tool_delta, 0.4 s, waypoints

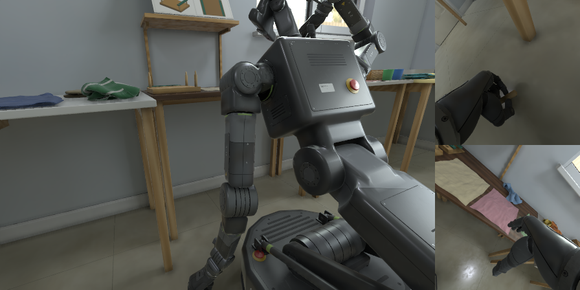R 404 -106 1033, 0 100 0, -41 0 91, 96, tips 15 -12 123, 21 106 124, 4 106 125, -13 107 122, -28 104 102. L -90 826 590, 8 100 1, 99 -8 8, 2, tips 18 -34 106, 18 -58 108, 6 -44 64, -10 -42 58, -21 -41 52. Base. Camera 848, -1 32 95, 100 3 0

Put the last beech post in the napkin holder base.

R501498488499500500500t500500500 L549511350510499530498t500498499i500503498m500500500r500500500l501500501 B500500500
